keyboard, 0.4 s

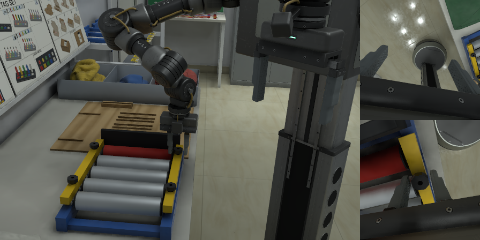R 13 592 1145, 0 100 0, 99 0 -15, 37. L 178 219 590, 0 100 0, -68 0 73, 110. Base. Camera 691, 1 39 92, 100 -3 0

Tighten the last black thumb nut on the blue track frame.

R> r1 q44
